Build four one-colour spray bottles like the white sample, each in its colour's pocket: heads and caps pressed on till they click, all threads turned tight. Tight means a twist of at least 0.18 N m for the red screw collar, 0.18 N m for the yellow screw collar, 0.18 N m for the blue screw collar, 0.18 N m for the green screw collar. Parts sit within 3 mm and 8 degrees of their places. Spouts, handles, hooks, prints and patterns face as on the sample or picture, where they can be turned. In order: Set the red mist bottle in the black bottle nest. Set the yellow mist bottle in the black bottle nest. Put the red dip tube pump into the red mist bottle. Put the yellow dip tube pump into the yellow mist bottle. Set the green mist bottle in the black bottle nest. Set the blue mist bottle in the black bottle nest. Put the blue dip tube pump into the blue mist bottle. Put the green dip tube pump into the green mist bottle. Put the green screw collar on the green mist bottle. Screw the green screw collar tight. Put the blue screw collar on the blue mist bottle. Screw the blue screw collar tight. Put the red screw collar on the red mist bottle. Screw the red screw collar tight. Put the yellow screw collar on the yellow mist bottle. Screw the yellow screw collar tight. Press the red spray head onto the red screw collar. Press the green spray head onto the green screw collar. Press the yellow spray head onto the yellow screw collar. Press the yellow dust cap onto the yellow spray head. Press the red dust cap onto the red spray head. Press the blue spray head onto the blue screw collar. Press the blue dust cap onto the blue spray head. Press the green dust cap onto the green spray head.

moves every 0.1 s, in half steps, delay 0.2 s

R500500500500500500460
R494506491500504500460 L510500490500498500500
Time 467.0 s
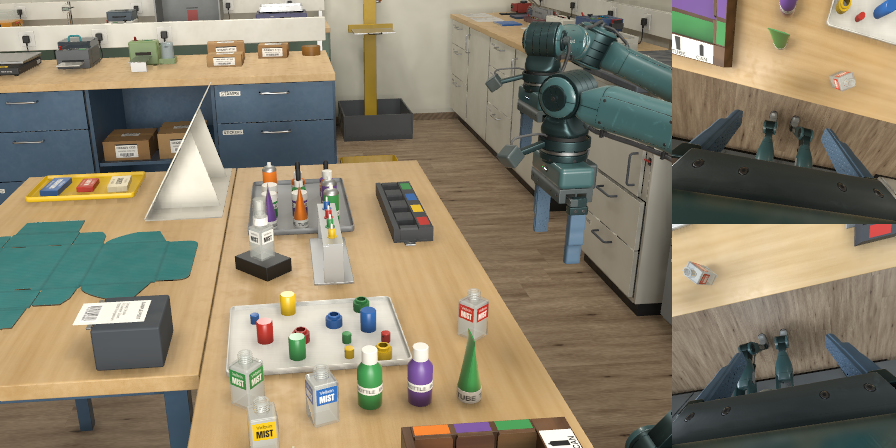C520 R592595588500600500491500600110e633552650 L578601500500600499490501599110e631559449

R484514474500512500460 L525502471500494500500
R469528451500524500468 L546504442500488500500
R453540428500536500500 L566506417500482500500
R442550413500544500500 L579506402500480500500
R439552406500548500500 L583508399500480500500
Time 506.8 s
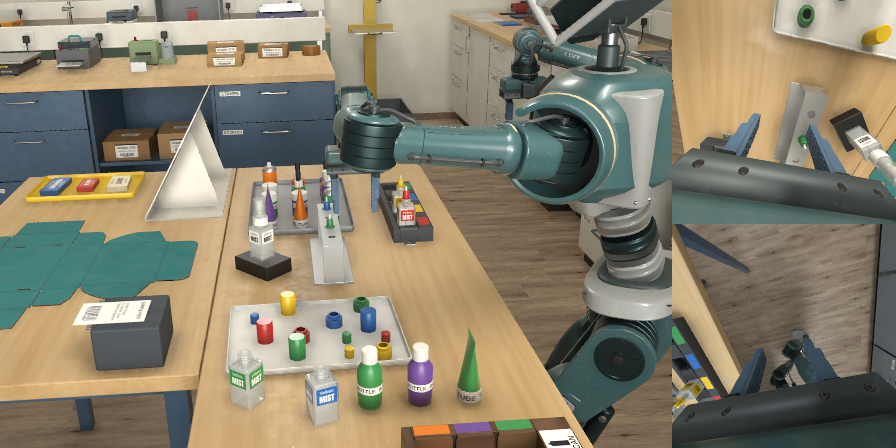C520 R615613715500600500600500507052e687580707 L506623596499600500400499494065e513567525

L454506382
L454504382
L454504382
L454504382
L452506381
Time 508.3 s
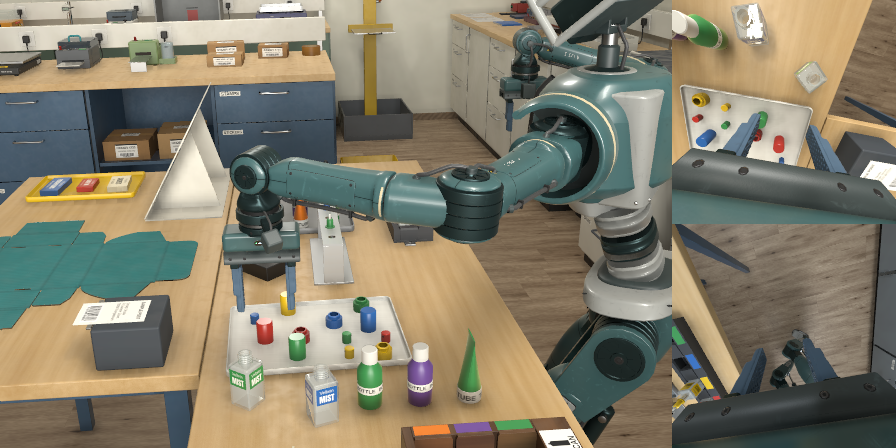C520 R615613715500600500600500507052e687581707 L471627501500600501400501494065e542578480

L483534459497502500500
L492526484
L497510498
hold
hold
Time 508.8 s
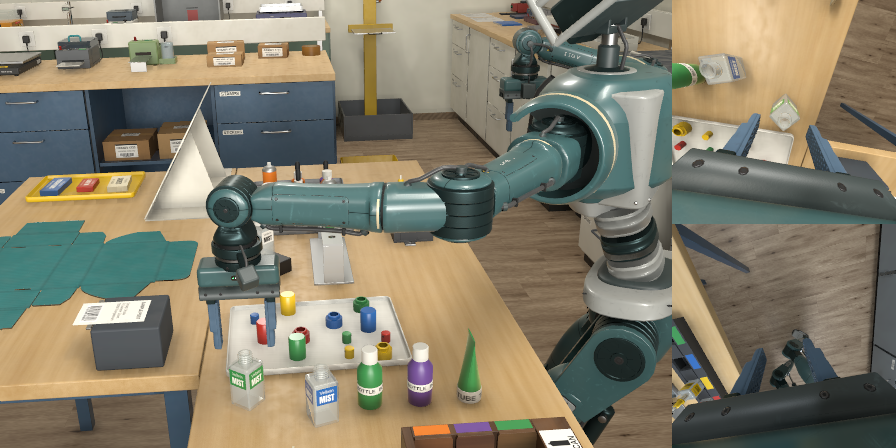C520 R615613715500600500600500507052e687581707 L466633487500600500400500495065e540578481

hold
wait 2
L499502502500514500500
L499504502500532500500
L499508502500556500500
L499512502500572500500
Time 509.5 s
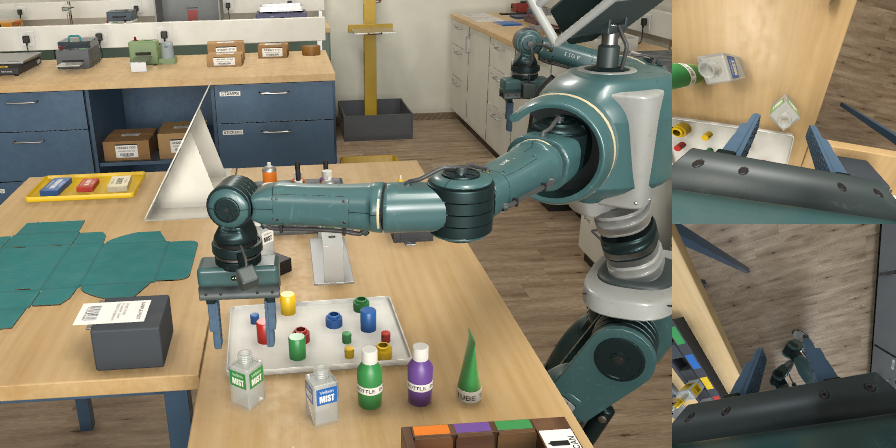C520 R615613715500600500600500507052e687581707 L466633487500600499400500502065e540578481

L499522502500572500500
L496532502500560500500
L499542502500534500500
L500548500500512500500
L501542498
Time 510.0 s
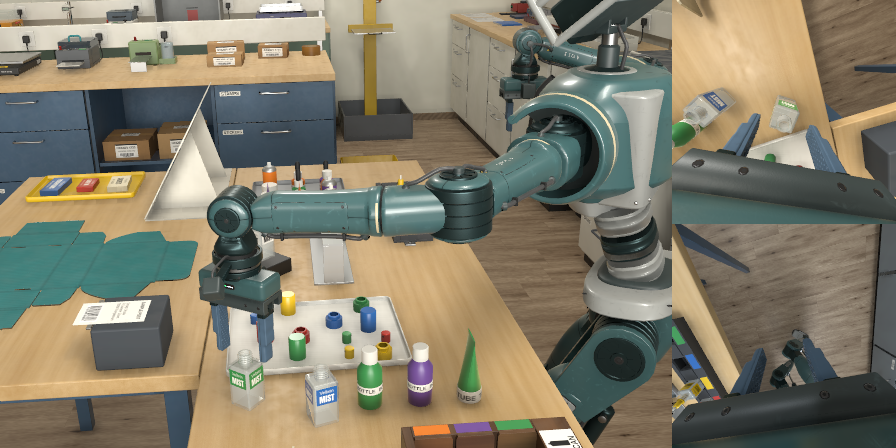C520 R615613715500600500600500507052e687580707 L465638488500600500414500552065e540579482

L500530500
L500514500
hold
hold
L500500500
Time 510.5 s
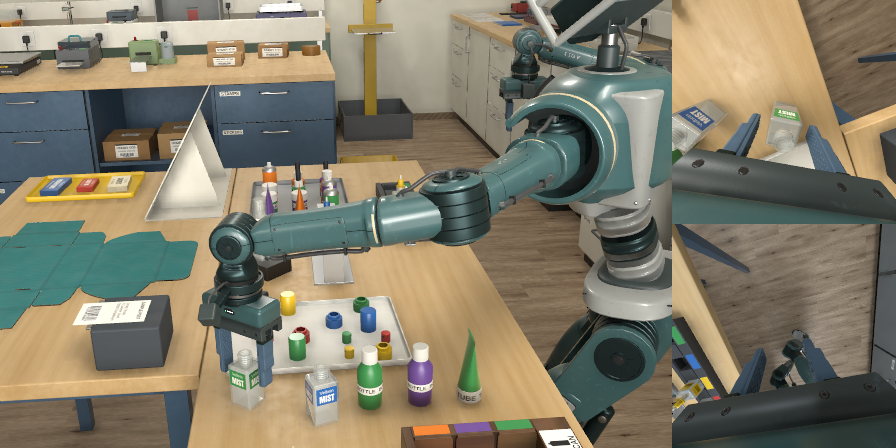C520 R615613715500600500600500507052e687581707 L465647488500600499417500556065e539580482

hold
L500500500500500500460
L500500500500500500460
L500500500500500500460
L500500500500500500460
L500500500500500500460
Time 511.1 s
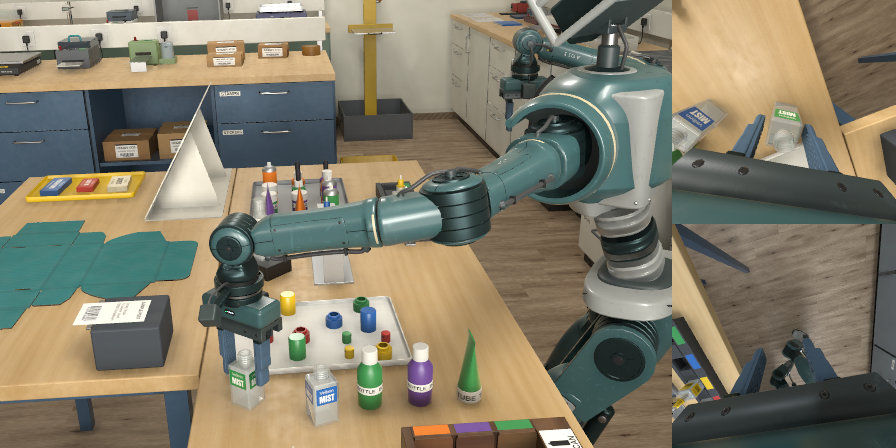C520 R615613715500600500600500507052e687581707 L465647488500600499417500556048e539580482

L500500500500500500490
L500500500500500500490
L500500500500500500490
L502488501
L502464504
L509448529
L526446567
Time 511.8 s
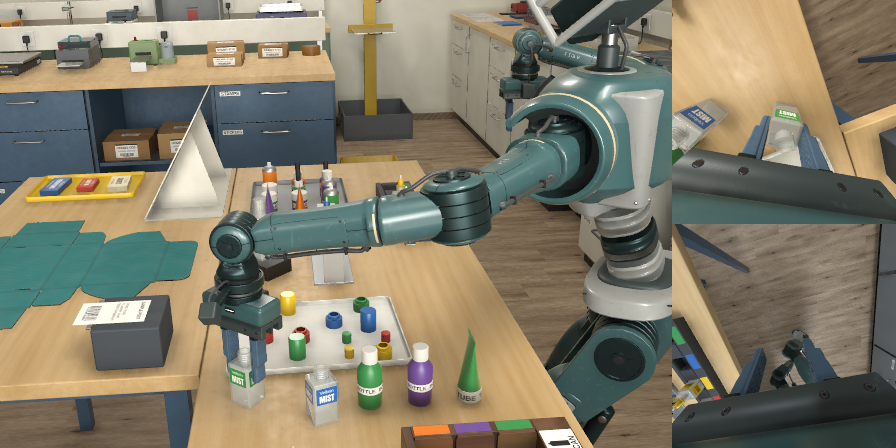C520 R615613715500600500600500507052e687581707 L465645488500600499417500556037e539580482

L539454598
L544462612
L546470618
L548472619
L548472619
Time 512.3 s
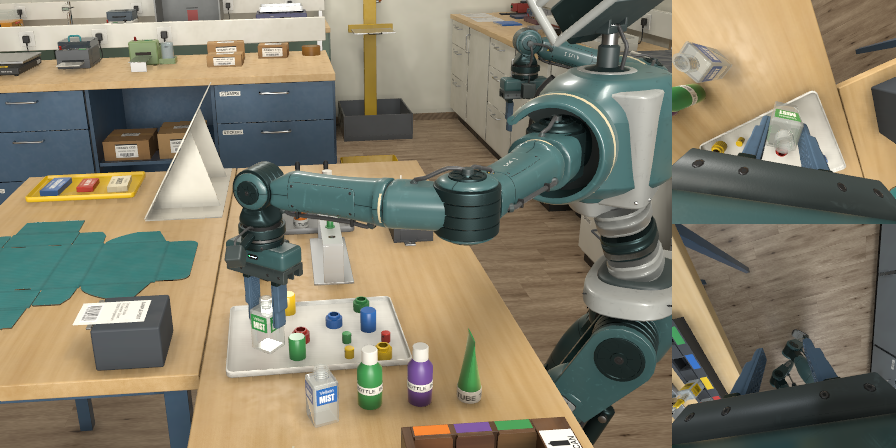C520 R615613715500600500600500507052e687580707 L473633509499600499417500556037e542578480

L548472619
Re499500502 L546472618e465490529
L548472617e461486538
L546470618
L548472617
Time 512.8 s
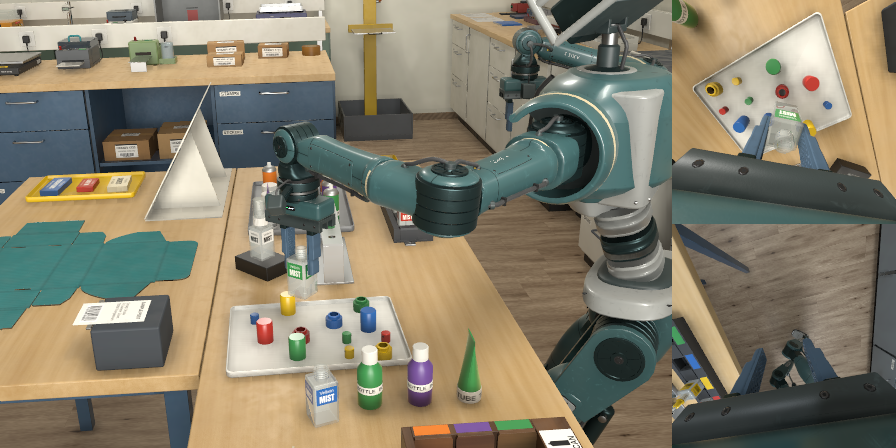C520 R615613715500600500600500507052e686581707 L485625540500600499417500556037e536577484

L546472618
L546472618
L546470618e450476582
L545470617
L548472617
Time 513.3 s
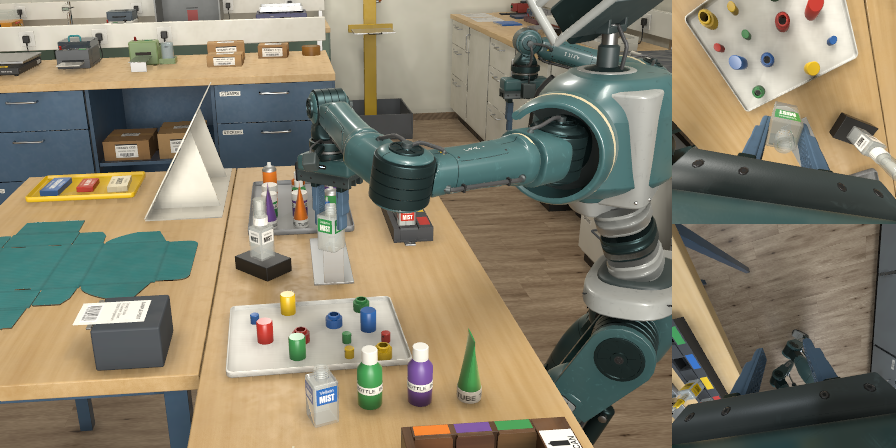C520 R615613715500600500600500507052e686581707 L497618572500600499417500556037e523574500

L548472617
L548472617503500500500
L546470618
L546472618e491472614
L545470617e501468616
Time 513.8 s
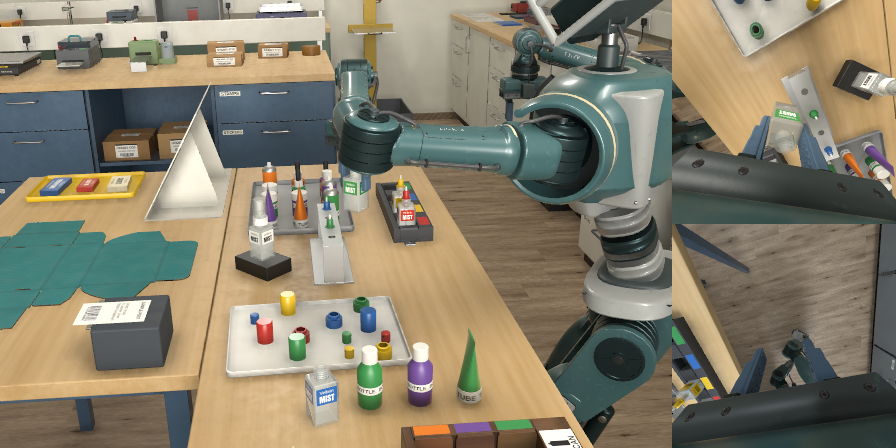C520 R615613715500600500600500507052e686581707 L509610602500600500417500556037e512568526

L546470615
L548470617501500498500
L546472618
L546474615
L538488595
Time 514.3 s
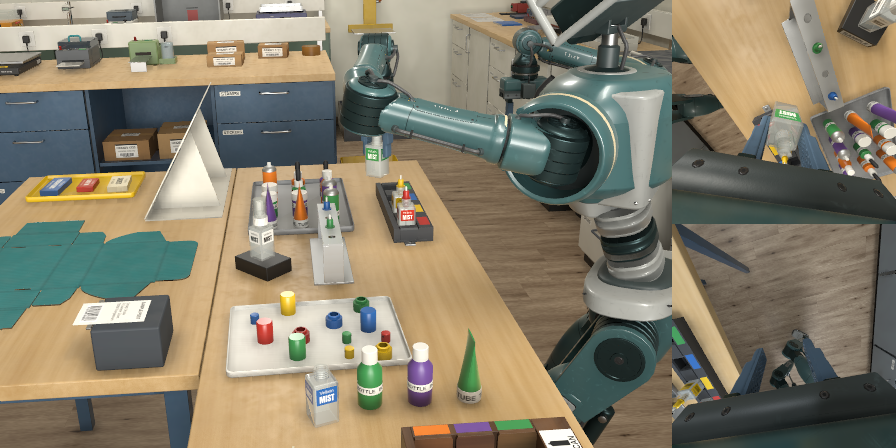C520 R615613715500600500600500507052e686581707 L520602633500600499417501556037e513561557

L525514562
L510524531
L502516511
hold
hold
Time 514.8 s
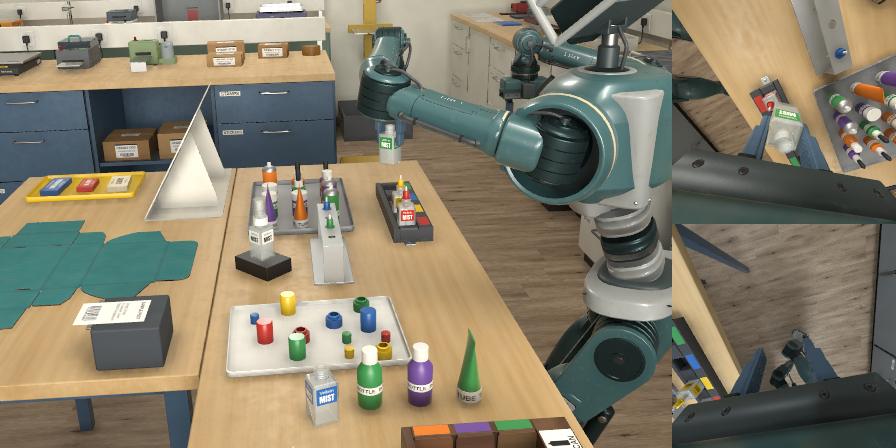C520 R615613715500600500600500507052e686581707 L527603652500600500417500556037e521560578

hold
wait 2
B502497501
B505491503
B510484505
B514477507
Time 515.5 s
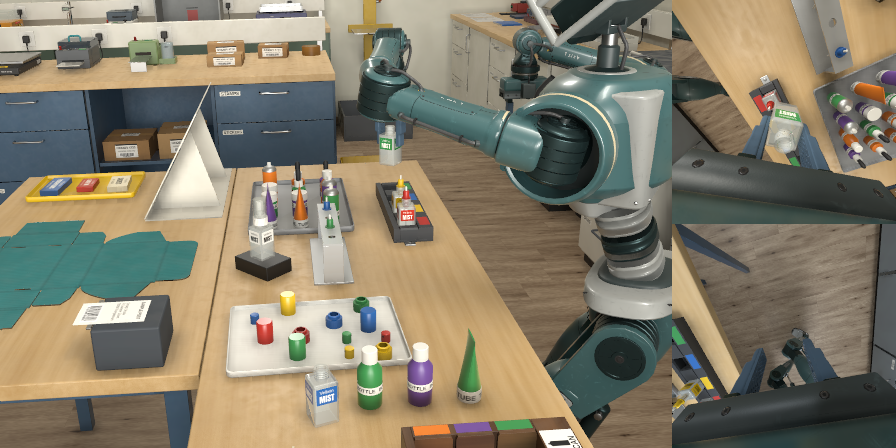C520 R615613715500600500600500507052e686581708 L527603652500600500417500556037e521560578

B518472508
B520469509
L500500500 B521466510
B522465511
B522465511
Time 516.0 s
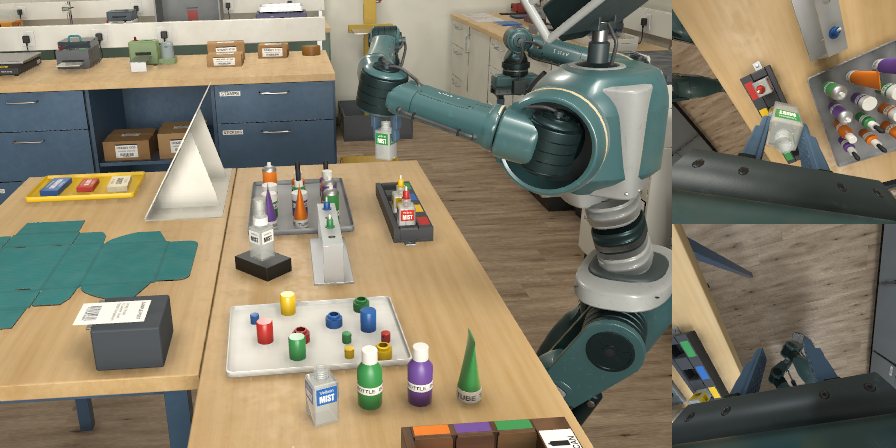C520 R612613729500600500600500509052e683581723 L525603664500600500416500554037e520560590

B521467510
B519469509
B517473508
B514479507
B510485505
